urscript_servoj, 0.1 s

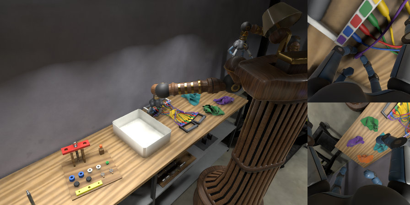R joints 47 107 -70 113 113 -100 43, 570 -152 526, 0 0 -100, 88 47 0, 163, tips 0 -148 155, 79 1 179, 0 35 132, -80 0 179. L joints 75 81 -116 90 80 -65 137, 594 575 22, 0 0 -100, 46 -89 0, 163, tips 0 149 155, 20 0 179, 0 -34 132, -20 0 179. Torso joints 399. Base. Camera -903 1095 1170, 80 -26 -54, -28 -96 5
servoj([0.8183, 1.8658, -1.2289, 1.9765, 1.9751, -1.7490, 0.7581]) # right
rq_move(42) # right
set_thumb([0.000, -0.148, 0.155]) # right
set_index([0.079, 0.001, 0.179]) # right
set_middle([0.000, 0.035, 0.132]) # right
set_ring([-0.080, 0.000, 0.179]) # right
servoj([1.3174, 1.4146, -2.0178, 1.5775, 1.3893, -1.1273, 2.3860]) # left
rq_move(42) # left
set_thumb([0.000, 0.149, 0.155]) # left
set_index([0.020, 0.000, 0.179]) # left
set_middle([0.000, -0.034, 0.132]) # left
set_ring([-0.020, 0.000, 0.179]) # left
set_torso([0.399])
set_base([0.000, 0.000, 0.0000])

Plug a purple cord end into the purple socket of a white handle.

rq_move(43) # right
set_index([0.080, 0.001, 0.179]) # right
set_thumb([0.000, 0.148, 0.155]) # left
set_middle([0.000, -0.034, 0.133]) # left
